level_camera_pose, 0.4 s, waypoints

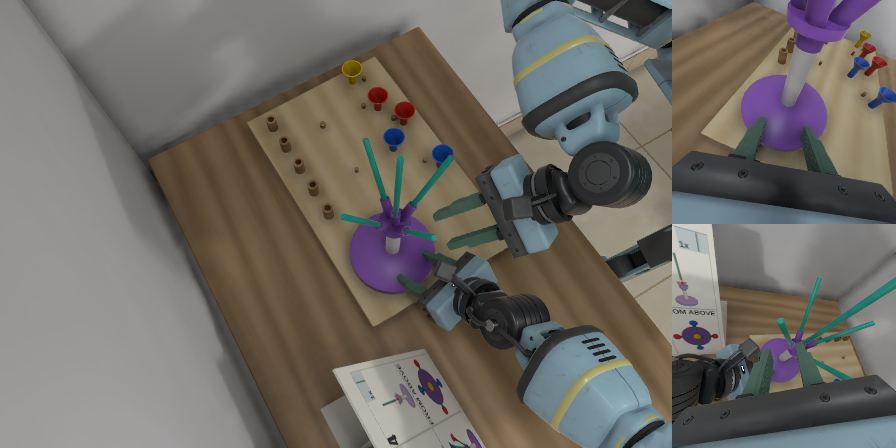R 111 729 298, -75 66 0, -43 -49 76, 32. L 81 924 306, -54 62 57, 72 0 69, 49. Base. Camera 973, -5 92 39, 100 6 0
R528682325425566500457451576032 L520731326446562557572500569049 B500500500

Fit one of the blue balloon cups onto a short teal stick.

R539693340438578496448463577062 L521735326447564555572500569050
